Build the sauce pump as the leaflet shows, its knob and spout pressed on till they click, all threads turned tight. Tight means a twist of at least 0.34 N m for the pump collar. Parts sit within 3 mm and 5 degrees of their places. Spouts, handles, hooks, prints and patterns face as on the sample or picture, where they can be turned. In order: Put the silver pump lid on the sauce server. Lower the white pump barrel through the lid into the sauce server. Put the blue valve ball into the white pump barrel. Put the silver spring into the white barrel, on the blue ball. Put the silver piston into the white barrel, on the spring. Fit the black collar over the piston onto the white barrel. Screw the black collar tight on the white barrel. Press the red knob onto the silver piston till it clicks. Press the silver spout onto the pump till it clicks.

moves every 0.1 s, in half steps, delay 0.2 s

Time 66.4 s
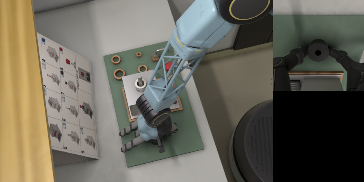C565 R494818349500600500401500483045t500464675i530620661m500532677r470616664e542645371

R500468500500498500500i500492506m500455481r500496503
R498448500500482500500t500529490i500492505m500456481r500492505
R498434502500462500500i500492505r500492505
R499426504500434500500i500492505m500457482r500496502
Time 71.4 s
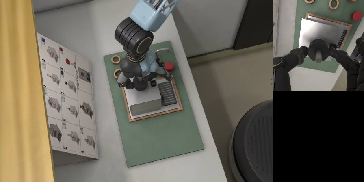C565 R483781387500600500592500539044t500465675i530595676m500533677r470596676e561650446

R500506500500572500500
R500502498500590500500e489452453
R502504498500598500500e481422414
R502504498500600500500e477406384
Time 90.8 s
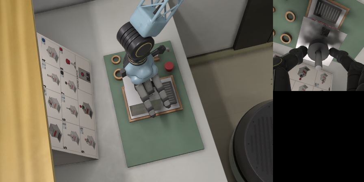C565 R483784387500600500544500410049t500462676i530623658m500535678r470625657e557635427

R500500500500600500500t500532488i500492507m500454479r500493506
R500498500500600500500t500529490i500491507m500458482r500492506
R500498502500602500500t500528491i500492506m500460484r500492506e495480454
R500498500500604500500t500526492i500492506m500462485r500492506
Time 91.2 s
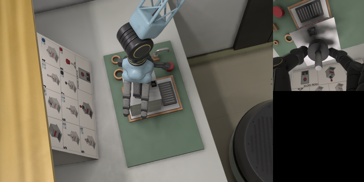C565 R482784387500600500475500403044t500465675i530618663m500532677r470619662e555630417

R498498500500606500500t500525492i500492505m500464486r500492505
R500498500502608500500t500524493i500493505m500465487r500492505
R500498500502610500500i500497502r500492505
R500498500500610500500t500523493i500497502m500466487r500492505
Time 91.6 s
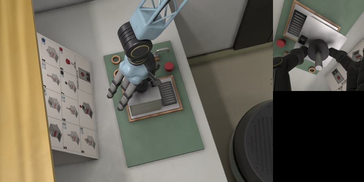C565 R482784387500600500415500447044t500465675i530608670m500532678r470609669e554626408

R500498500500612500500i500501499r500493504e496490450
R500498500500612500500r500496502
R500498500500612502500m500466488
R500498500500610502500r500498500
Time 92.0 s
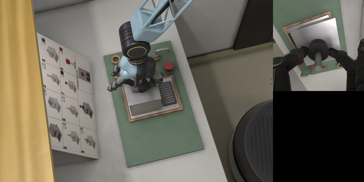C565 R482784387500600500403500523044t500464675i530603673m500532678r470600674e553624396

R500498500500610500500
R500498500500612500500r500497501
R500498502502612500500m500467488r500497501
R500498500502610500500
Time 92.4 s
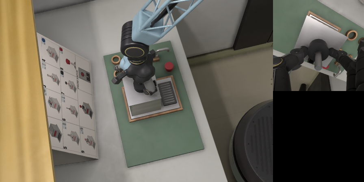C565 R482784388499600500449500586044t500464675i530603673m500532678r470597675e552622384

R502498500500610500500e498506447
R502500500500612500500
R502500500500612500500
R500498500500610500500
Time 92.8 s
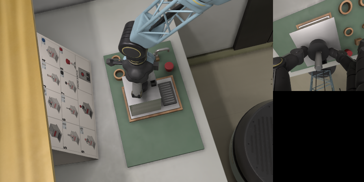C565 R482784388499600500526500596045t500465675i530603673m500532678r470595676e552623372

R500498500500602500500
R500498500500580500500
R502498500502554500500
R502498500502526500500
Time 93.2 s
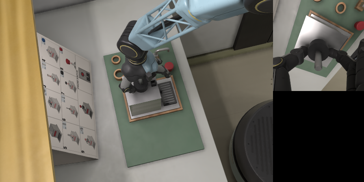C565 R482784387500600500585500552045t500465675i530603673m500533678r470595676e551626361

R500498502500508502500
hold
hold
R500498502500522500500
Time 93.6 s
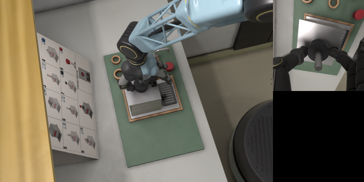C565 R482784387499600500593501537045t500465675i530603673m500532678r470595676e551627356

R500498500500544500500
R500498500500554500500
R500498500500552500500
R500498502500536500500
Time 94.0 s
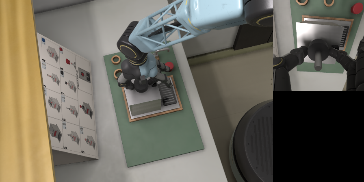C565 R482784387499600501598500520045t500465675i530603673m500533678r470595676e551628354

hold
hold
hold
hold
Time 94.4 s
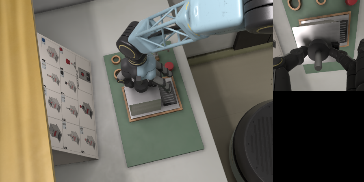C565 R482784387500600501600500503045t500465675i530603673m500533678r470595676e551629351

R500498500500510502500t500512497i500502499m500482495
R502498500501510504500t500499500i500501500m500499500
Rm500501500
hold
Rt500500499i500499501m500501500
